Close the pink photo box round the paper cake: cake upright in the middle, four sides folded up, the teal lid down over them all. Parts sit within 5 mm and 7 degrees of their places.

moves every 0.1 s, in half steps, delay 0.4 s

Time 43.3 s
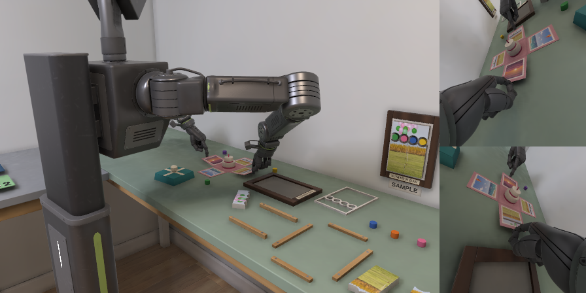C516 R538613542502599490484510598000t527566579i524593602m505534554r492532550l482531546e552530460 L477613613490599504405489529000t528434579i524408602m504466554r492469550l481468546e389553603

hold
Ri502505498 Li501496499
Ri502506498
Ri502507498 Li502495498
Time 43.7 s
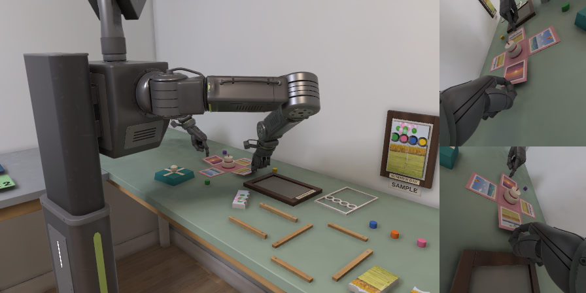C516 R538613543502599490485510598000t527566579i523589603m504534554r492532550l482531546e552530461 L478613612490599504405489529000t528434579i523411603m504466554r492469550l481468546e390553603

Ri503507497 Li502493498
Ri503507497
Ri503507497 Li503492497
R498496499i503508497 L498496499i503491496
R498490499i503509497 L499492497i503492496
R496476502i503508497e499484504 L503478495i503493497e502500501
R491462506i503509496 L507464490i503493497e504484508
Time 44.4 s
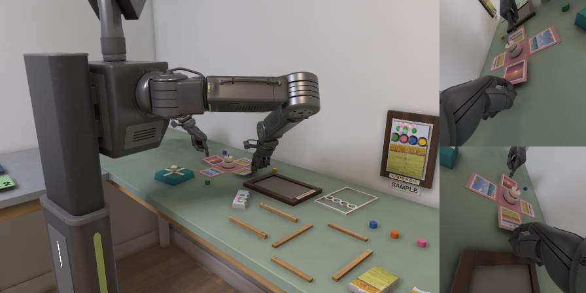C516 R538613543502599490485510598000t527566579i523589603m505534554r492532550l482531546e552530461 L478613612490599504405489529000t528434579i523411604m504466554r492469550l481468546e390553603

R487454513 L510454485i503491496
R483452515i503509496 L512450482
R483458515i503510496 L512458482i504491496
R487470513 L511470483i504491496
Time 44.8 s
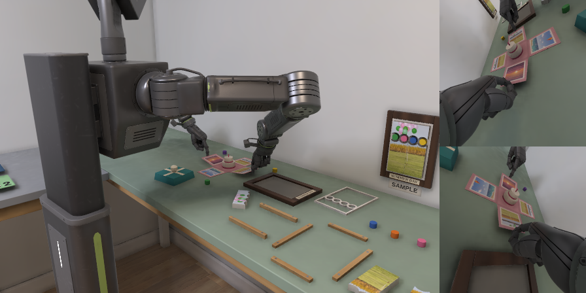C516 R538611543502599490485510598000t527566579i524590603m504534554r492532550l482531546e552529461 L478611612490599504405489529000t528434579i523410603m504466554r492469550l481468546e390553603

R493488507 L506488492i504491496
R501506498i502506497 L499506502
R508518488i501501499 L492518509i501496498
R509528482i500500499 L485528512i500497498
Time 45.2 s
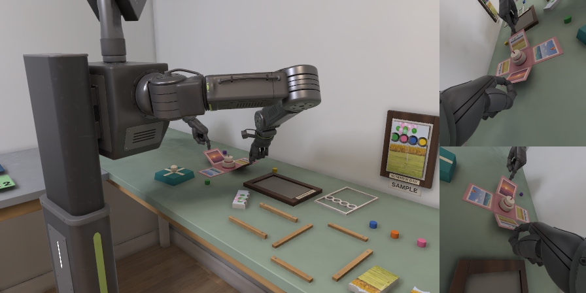C516 R536604545502600490485510598000t527566579i524592602m504534554r492532550l482531546e552526461 L480604610491599504405490529000t528434579i524409602m504466554r492469550l481468546e390550604

R509532482 L485532512i499498499
R510532485i499499500 L487530513i498504502
R513522484i498498501 L486522514i498506503
R515516481i498497502e500504493 L484516516i498508503
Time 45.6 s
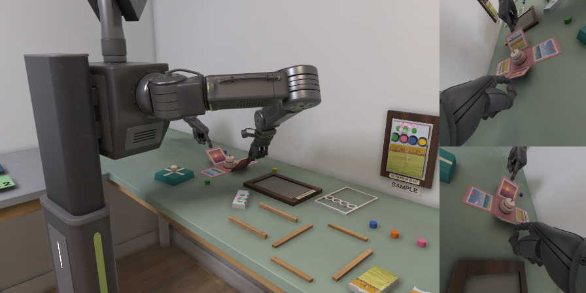C516 R536605545502599490485510598000t527566579i527599599m504534554r492532550l482531546e552525462 L480605611490599504405490529000t528434579i527400598m504466554r492469550l481468546e390550604

R510516485i499495503e501504496 L488518511
R503520492i499495502e500506507 L492522504i499503501
R498520496 L496520499
hold
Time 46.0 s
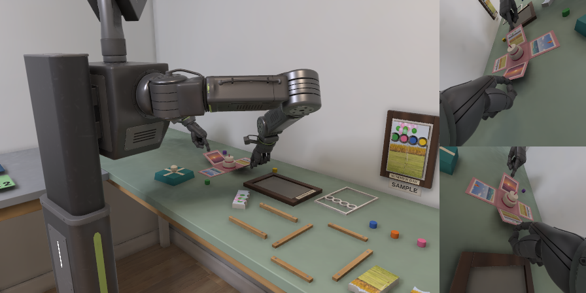C516 R538609543502599490484510598000t527566579i525598599m504534554r492532550l482531546e552528460 L477609613490599503405490529000t528434579i525404600m504466554r492469550l481468546e389551603

R498504499 L499504497
hold
hold
hold
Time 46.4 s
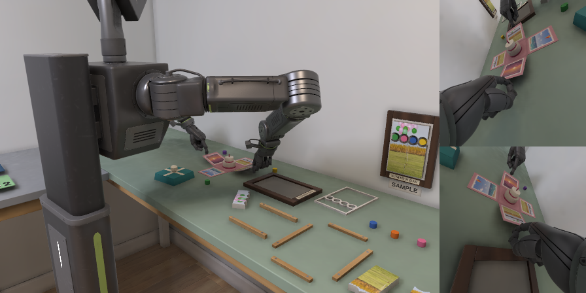C516 R539612542502599490484510598000t527566579i524592602m504534554r492532550l482531546e552529460 L476613614490599503405489529000t528434579i524408602m504466554r492469550l481468546e389552603

R493492507 L510496492
R487486516 L516494487
R484480516 L517488485
R487478513 L513482487
R488470511i500499501 L512472486
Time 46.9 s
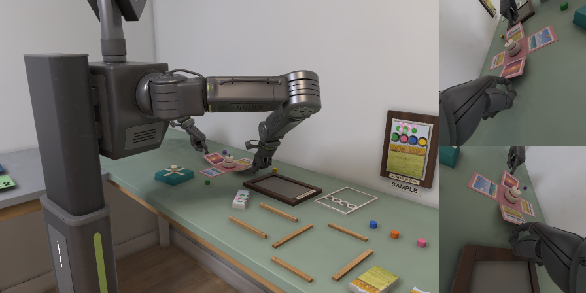C516 R539613542502599490485510598000t527566579i524592601m505534554r492532550l482531546e552529460 L476613614490599504405489529000t528434579i524408602m504466554r492469550l481468546e389553603

R484464513 L511462483
R482462517i501501500 L514458478
R480462520i502503499 L518456476500502500500
R477462523i502504499 L520460473i502498499
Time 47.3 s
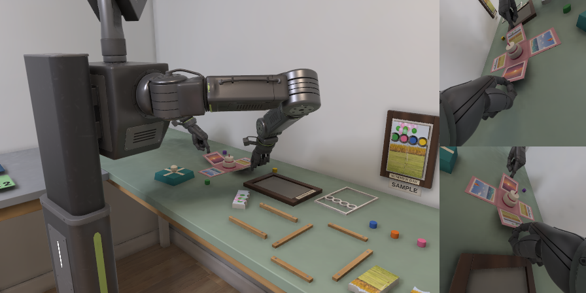C516 R537610544502599490485510598000t527566579i523590602m504534554r492532550l482531546e552528462 L479611612490599504405489529000t528434579i523410602m504466554r492469550l481468546e391553603

R475466527 L523462469i502498499
R471470529i501503499 L527466467i502498500
R469472532i501503498e493482539 L529470464e524488504
R468478534i501503498 L530476462i501498500
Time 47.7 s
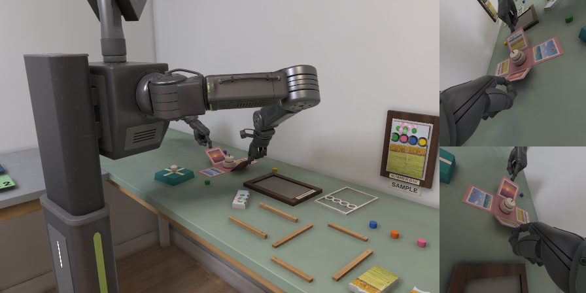C516 R534604547502599490485510598000t527566579i524591603m505534554r492532550l482531546e552526463 L482605609490599504405490530000t528434579i523409602m504466554r492469550l481468546e391551604

R467482536i500500499 L530480462
R467488536i499498501 L531486461i499500500
R467492536 L531490461i499501500
R468500534 L531498461
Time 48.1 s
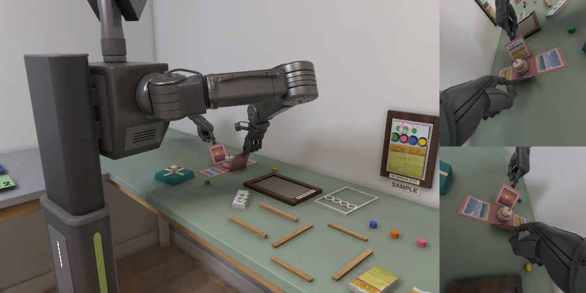C516 R530599552502599490485510598000t527566579i525594601m505534554r492532550l482531546e551523467 L486600604490599504405490530000t528434579i525407602m504466554r492469550l481468546e395549604

R469504532i500499500 L530504462
R471510529 L528510466
R476512525 L523512469
R496510502 L502510494
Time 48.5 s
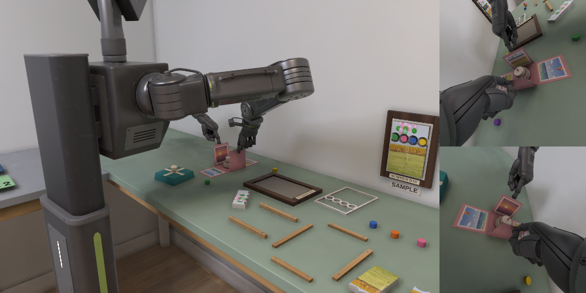C516 R525598558502599490484510598000t527566579i524593602m505534554r492532550l482531546e550522474 L491598598490599504405489530000t528434579i524408602m504466554r492469550l481468546e399549605

R519506474e507496476 L480506520
R539502449 L457502546
R549498437 L447498558
R553496434 L445496562
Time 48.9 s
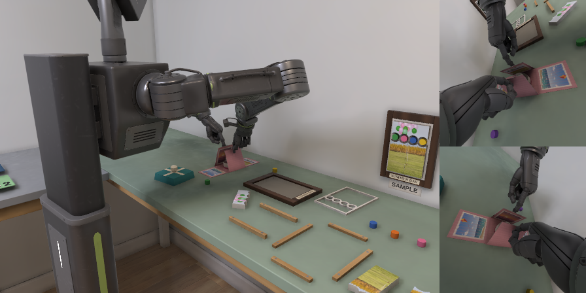C516 R521599563502599490484510598000t527566579i524592602m504534554r492532550l482531546e549523480 L495599593490599504405489530000t528434579i524408602m504466554r492469550l481468546e404550604

R551492438 L447492558
R542476448 L457480546
R535462468 L464468529
R540462512500504500500 L461460493500494500500e465476503
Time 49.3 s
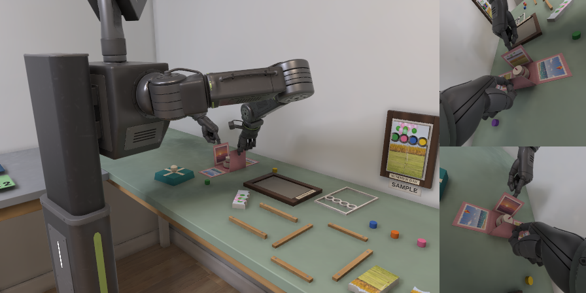C516 R527600556502600490484510598000t527566579i524592602m504534554r492532550l482531546e550523474 L489600600490599504405490530000t528434579i524408602m504466554r492469550l481468546e399550604

R548472561500506500500 L453464455500488500500e450474500
R551488601502508501500 L447476421500484500500
R547502625503508499500e481518612 L445490399500480500500
R531518634503508499500e471530627 L452504384499480502500
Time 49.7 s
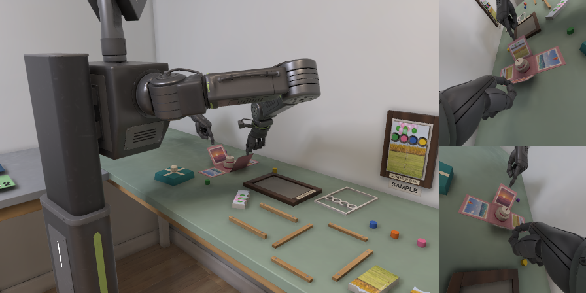C516 R534596549502600490485510598000t527566579i524592602m504534554r492532550l482531546e551522463 L483597607491599504405490530000t528434579i524408602m504466554r492469550l481468546e393548605

R512530638506508499500e461542630 L459514377499478502500
R493540637506508499500e450548633 L478526375500478500500
R481544634506508499500 L494536376498478499500
R477542614506508499500 L507544377498478499500
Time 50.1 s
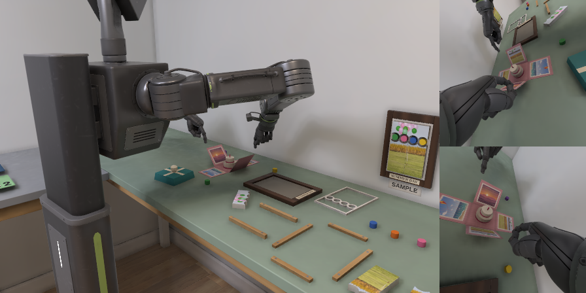C516 R542594564500600490488510599000t527566579i524592602m505534554r492532550l482531546e550522473 L475593595490599503403490521000t528434579i524408602m504466554r492469550l481468546e384545604

R476534590 L514546382498480499500
R482522555504504498500 L513540398498482499500
L511530418498486499500
L505518448
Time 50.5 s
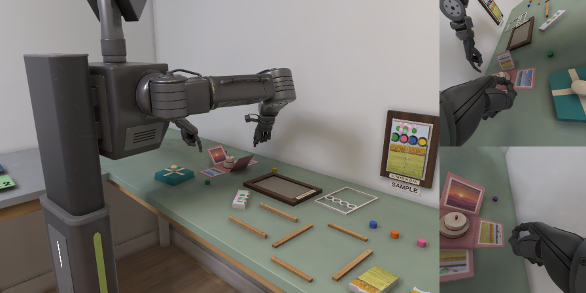C516 R542601585500600491492509599000t527566579i524592602m504534554r492532550l482531546e543529494 L471598576489599502401489509000t528434579i524408602m504466554r492469550l481468546e382548603

hold
hold
L501500496
hold
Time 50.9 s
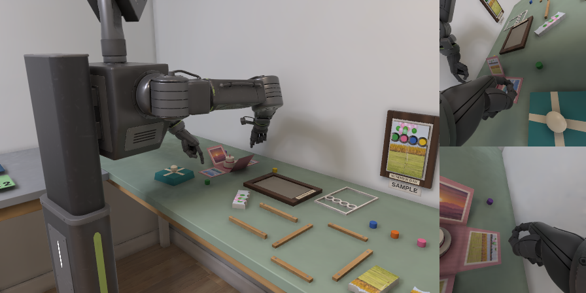C516 R540604595500600493495507600000t527566579i524592602m505534554r492532550l482531546e536535504 L473604561489599501401489500000t528434579i524408602m504466554r492469550l481468546e390557602

hold
R499498497
hold
Rt500498502i499500500
Rt499487513i496500501m500501501
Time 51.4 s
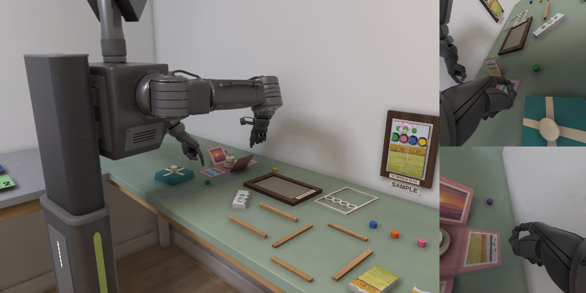C516 R539604595500600493495507600000t527566579i524592602m504534554r492532550l482531546e536535505 L474605559489599500401489499000t528434579i524408602m504466554r492469550l481468546e392559601

Rt495460526i493499502m500501504r500501502
Rt490437524i492497502m501502507r500501504l500501502
Rt489442513i493496501r500502505l501501503
Rt489457500i495497501m501501504l501501503
Rt493478496m500501503l501501502
Ri499500500
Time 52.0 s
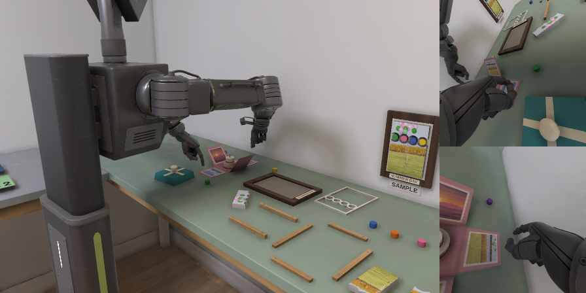C516 R540604595500600493495507600006t525545598i519592603m505534556r492532551l482531546e536535505 L474605559489599500401489499000t528434579i524408602m504466554r492469550l481468546e393559601

Rl500500501
R499504497t500507500i500495501 L501504498
R501516496t500511496i500492498 L501514498502504501500
R502534494500502500500t500512494i500488491 L503530499501506503500
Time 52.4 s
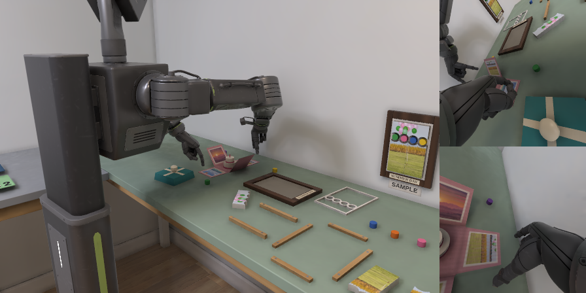C516 R540604595500600493495507600058t513492604i513589604m505536562r492534555l482533549e536535505 L474605559489599500401489499000t528434579i524408602m504466554r492469550l481468546e393559601

R504556491t500511488i500490490 L503544499501510506500
R502564489t500510489i500491487 L503548499499510504500
R502560489t500507498i500496500m500500499 L503542499
R501546491t500500498i500500498m500501500 L500528500
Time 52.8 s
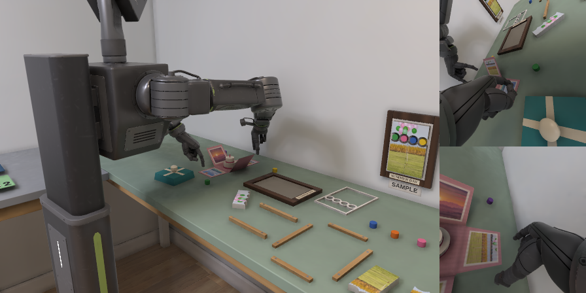C516 R540606595500600493495507600046t513499603i513580606m505536562r492534555l482533550e536536505 L474606559489599501401489500000t528434579i524408602m504466554r492469550l481468546e393559601

R499530494t500501499i500500499 L498518499
R499516497t500509497i501490495m500500499r500500499l500500499 L498512499
R498508496t500501498i500500498m500499500r500500501l500501500
Rt500501500i500499500m500499500l500501500
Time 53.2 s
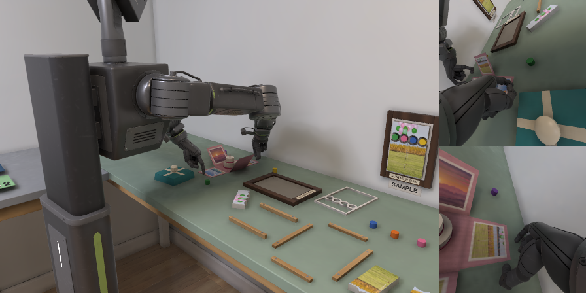C516 R540615594500600493496507600030t513510593i513570595m505536562r492534555l482533550e535541505 L474613559487599501401487505000t528434579i524408602m504466554r492469550l481468546e393562600

Rt500497499i499504499m500500501l500500501
L501502498
Rt500499499
Ri500502500
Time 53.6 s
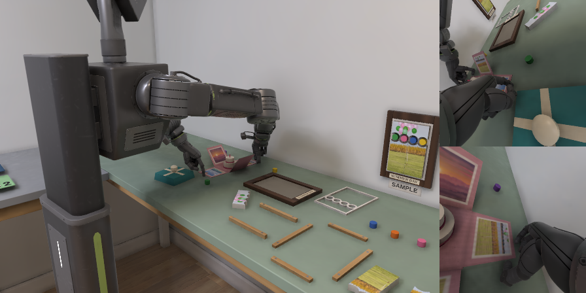C516 R540618594500600493496507600025t513514591i513565592m505536562r492534555l482533550e534544505 L474615559488599501401488505000t528434579i524407602m504466554r492469550l481468546e393562600

R498498496 L503500499
R493500493 L505498503
R492500490i500501501 L507496504
Li499500500
R497498493 L503494499
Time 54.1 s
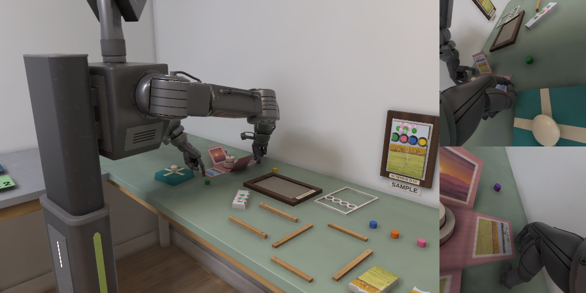C516 R540619593500600493496507600028t513511590i513568591m505536563r492534556l482533551e534545505 L474615559488599501401488505000t528434579i524408602m504466554r492469550l481468546e393563600

R498494496i500499501e498492503 L501492498
L501492498
R497494498i500498500
Ri500498500
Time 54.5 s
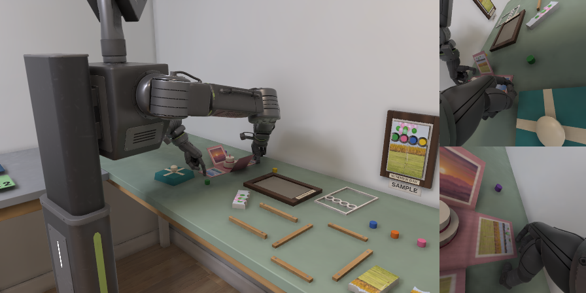C516 R540618593500600493496507600029t513511590i513569591m505536563r492534556l482533551e535544505 L475615560487599501401487505000t528434579i524408602m504466554r492469550l481468546e393562600

Ri500497500
Li500498499
Ri500497499
Li499497499
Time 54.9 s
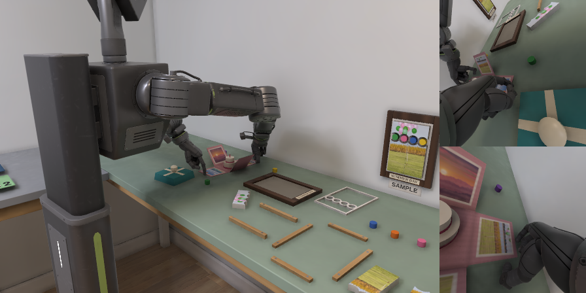C516 R539618593500600493496507600029t513511590i513569592m505536563r492534556l482533551e535542505 L476614560487599501401487505000t528434579i524409602m504466554r492469550l481468546e394562600

R499496497 L500496500
R498488496i500498499 L500488500i499496499
R496478495 L502480501i498496498
R494468491 L503468502
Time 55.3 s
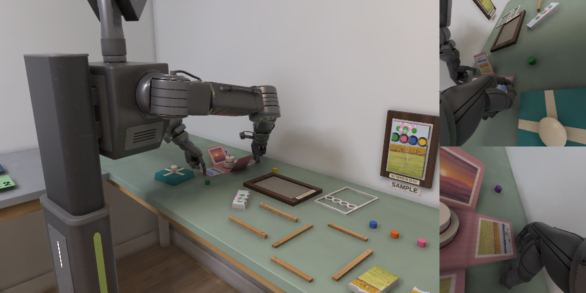C516 R539618593500600493496507600028t513511590i513568592m505536563r492534556l482533551e535542505 L476614560487599501401487505000t528434579i525410602m504466554r492469550l481468546e394562600

R492460490i500497499 L507458504i498496498
R489454488 L510454507
R486454486 L513454509
R487462487500500500500 L513462509i498495499
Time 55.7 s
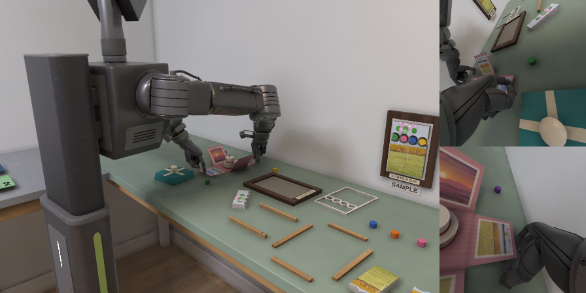C516 R539616593500600493496507600028t513511590i513568591m505536563r492534556l482533551e535541505 L475612560487599501401487505000t528434579i525409602m504466554r492469550l481468546e394561600

R488474489 L510472507
R496490495 L503488502
R503506499i500497500 L497504498e502496501
R508520506 L491520492i498496498
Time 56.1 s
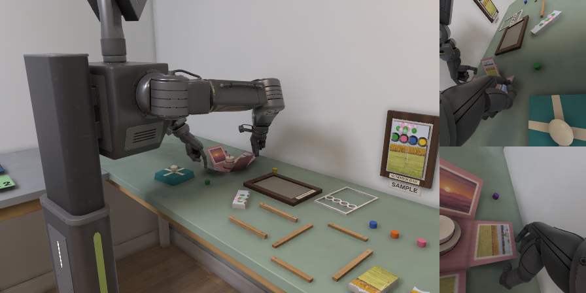C516 R538610591500600493496507600028t513511590i513568591m505536563r492534556l482533551e538536502 L477606561487599501401487505000t528434579i525409602m504466554r492469550l481468546e395558601

R512528508 L488528489i498497498
R512532508 L486532488i498496498
R512530508i500498500 L486530488i499497499
R512522511 L484522484i499498499
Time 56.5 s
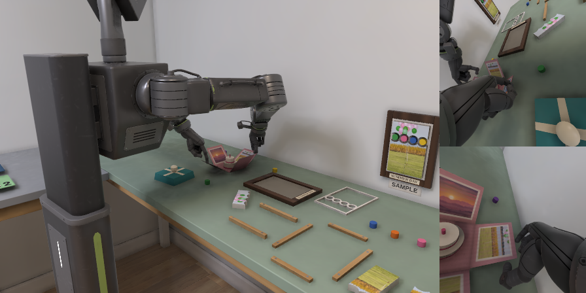C516 R537607591500600493496507600028t513511590i513567591m505536563r492534556l482533551e538534501 L478603562487599501401487505000t528434579i524407602m504466554r492469550l481468546e396557602

R514516512 L482516483
R511516509i500501500 L489522488i501502501
R503522502i500502500 L494528494i501503501
L499526497
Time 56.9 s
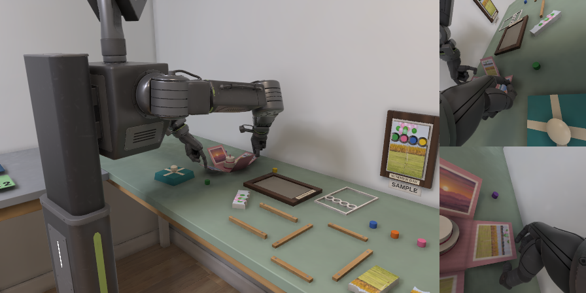C516 R539612592500600493496507600028t513511590i513566591m505536563r492534556l482533551e537539503 L476608561487599501401487505000t528434579i524406601m504466554r492469550l481468546e394559601

R498510496
R499504497
hold
L498500499
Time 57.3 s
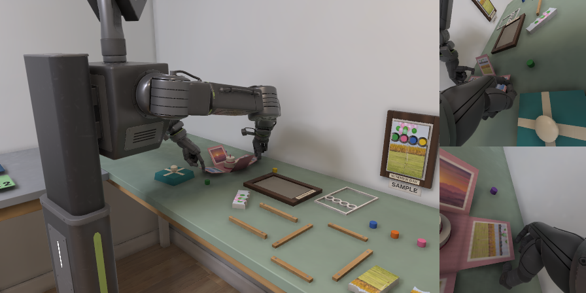C516 R541615594500600493496507600027t513511590i513566591m505536563r492534556l482533551e534542505 L474611559487599501401487505000t528434579i524406601m504466554r492469550l481468546e393561600

hold
R498498496 L500500500
R493500488 L508500506500502500500
R489500483500502500500e508488491 L515498510
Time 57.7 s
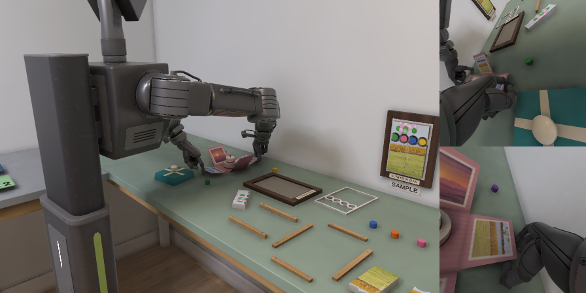C516 R541617594500600493496507600028t513511590i513567591m505536563r492534556l482533551e534544505 L474613559487599501401487505000t528434579i524408602m504466554r492469550l481468546e393562600

R489494483e509482489 L515492510
R491486484e510480492 L513484506
R490472486e511470491 L512470508
R486462486e513464492 L513458509
R482456483e516464484 L517452511i500501500
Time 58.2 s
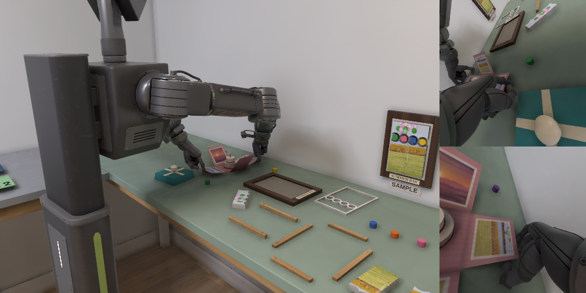C516 R540617593500600493496507600028t513511590i513567591m505536563r492534556l482533551e535543505 L475614560487599501401487505000t528434579i524408602m504466554r492469550l481468546e393561600

R479454481e516462484 L522452514
R475456476 L526456519i500500501
R472458474 L529458524i500500501
R468464472 L533462527i500499500
